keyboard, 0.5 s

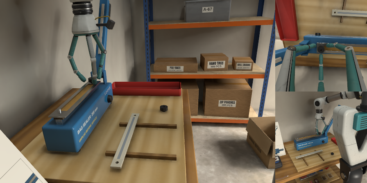R -164 219 703, 0 100 0, -60 0 -80, 44, tips 0 -28 200, 25 14 199, -24 14 200. Base. Camera 349, -2 36 93, 100 6 0

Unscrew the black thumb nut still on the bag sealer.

> x18 thumb 0 9 0 index -7 -4 0 middle 8 -4 1
